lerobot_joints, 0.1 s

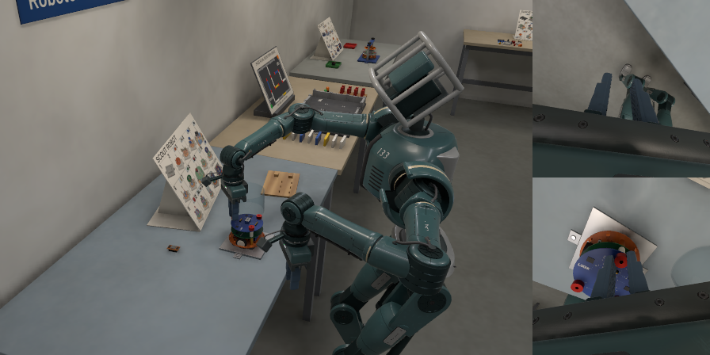R joints 96 3 -108 57 -74 79 23, 555 -8 951, -2 1 -100, 47 -88 -2, 17. L joints 120 83 -113 119 -84 94 53, 357 380 1023, 0 0 -100, 30 -95 0, 27. Torso joints 413. Base. Camera 379 1327 1819, 5 -88 -48, -100 -7 4
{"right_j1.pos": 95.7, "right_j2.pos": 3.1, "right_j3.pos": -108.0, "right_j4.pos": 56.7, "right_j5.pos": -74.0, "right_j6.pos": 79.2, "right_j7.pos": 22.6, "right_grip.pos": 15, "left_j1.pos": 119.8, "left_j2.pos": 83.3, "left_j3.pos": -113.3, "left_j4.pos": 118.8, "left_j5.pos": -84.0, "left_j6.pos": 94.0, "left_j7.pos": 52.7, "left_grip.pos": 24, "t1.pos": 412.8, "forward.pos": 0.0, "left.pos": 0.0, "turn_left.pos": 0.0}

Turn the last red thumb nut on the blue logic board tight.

{"right_j1.pos": 96.6, "right_j2.pos": 3.3, "right_j3.pos": -109.5, "right_j4.pos": 57.3, "right_j5.pos": -72.7, "right_j6.pos": 78.1, "right_j7.pos": 51.6, "right_grip.pos": 0, "left_j1.pos": 119.8, "left_j2.pos": 83.2, "left_j3.pos": -113.3, "left_j4.pos": 118.8, "left_j5.pos": -84.0, "left_j6.pos": 94.0, "left_j7.pos": 52.7, "left_grip.pos": 24, "t1.pos": 412.8, "forward.pos": 0.0, "left.pos": -0.1, "turn_left.pos": 0.0}
